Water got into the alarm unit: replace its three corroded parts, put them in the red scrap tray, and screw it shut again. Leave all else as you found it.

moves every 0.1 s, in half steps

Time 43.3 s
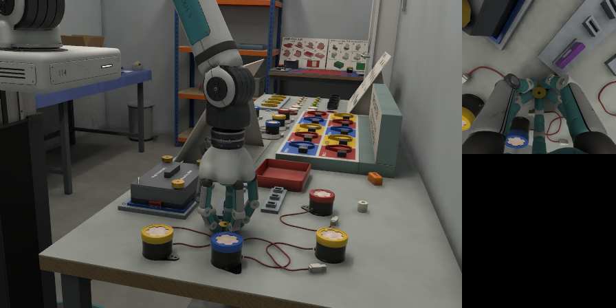C516 R501590444500600500588500453023t500480646i519493646m512516646r489516646l481494646e451443475

Rm501501499r499501499l499499499
Rt500496500i504499500m503504500r497504500l496498500
Ri504499500
Rm501502500
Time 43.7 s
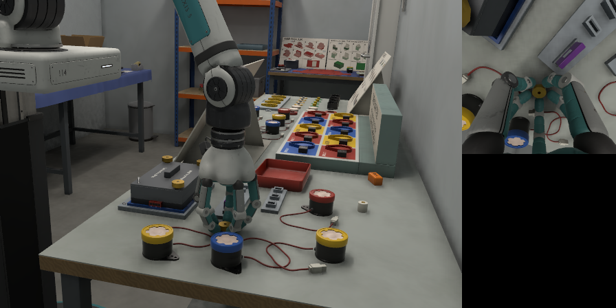C516 R501590444500600500588500453031t500477646i522492646m514519646r487519646l478493646e451443475

R497486501t500498501i502499501m501501501r498502501l498499501
R497466501t500498501i502500501m501501501l498500501
R495448504500522500500t500499501i501500501m500501501
R486440510500560500500
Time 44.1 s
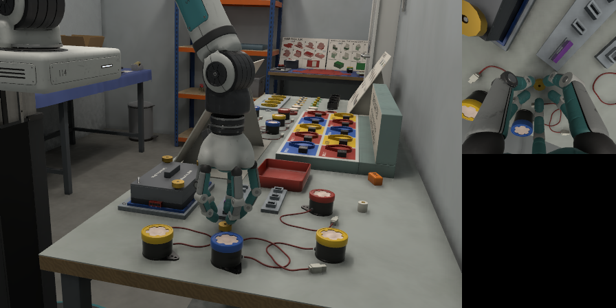C516 R500582444500600500582500443034t500475647i524492647m515520646r486520647l476493646e449439477

R477444516500588500500
R472454520500600500500
R471462521502604501500
R471468521502606501500
